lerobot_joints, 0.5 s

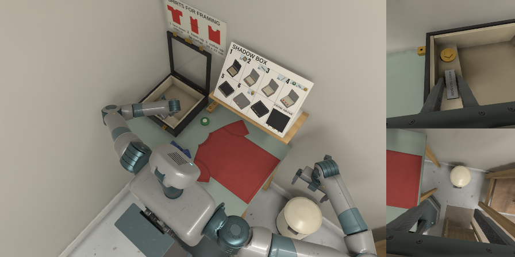R joints 79 69 -77 123 -92 95 -127, 480 -376 279, 0 0 -100, 1 -100 0, 128. L joints 28 63 -52 107 33 -100 127, 467 584 61, 0 58 -82, 100 -1 -1, 36. Torso joints 824. Base. Camera -76 -301 1565, 33 37 -87, 63 -77 -9
{"right_j1.pos": 79.2, "right_j2.pos": 68.8, "right_j3.pos": -76.8, "right_j4.pos": 123.2, "right_j5.pos": -91.6, "right_j6.pos": 94.9, "right_j7.pos": -126.8, "right_grip.pos": 100, "left_j1.pos": 27.8, "left_j2.pos": 63.4, "left_j3.pos": -51.9, "left_j4.pos": 107.0, "left_j5.pos": 33.0, "left_j6.pos": -100.2, "left_j7.pos": 127.4, "left_grip.pos": 28, "t1.pos": 823.8, "forward.pos": 0.0, "left.pos": 0.0, "turn_left.pos": 0.0}

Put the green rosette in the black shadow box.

{"right_j1.pos": 79.2, "right_j2.pos": 68.7, "right_j3.pos": -76.8, "right_j4.pos": 123.2, "right_j5.pos": -91.6, "right_j6.pos": 94.9, "right_j7.pos": -126.8, "right_grip.pos": 100, "left_j1.pos": 31.7, "left_j2.pos": 65.6, "left_j3.pos": -49.2, "left_j4.pos": 116.1, "left_j5.pos": 37.6, "left_j6.pos": -106.7, "left_j7.pos": 122.9, "left_grip.pos": 30, "t1.pos": 823.7, "forward.pos": -0.1, "left.pos": 0.0, "turn_left.pos": 0.0}
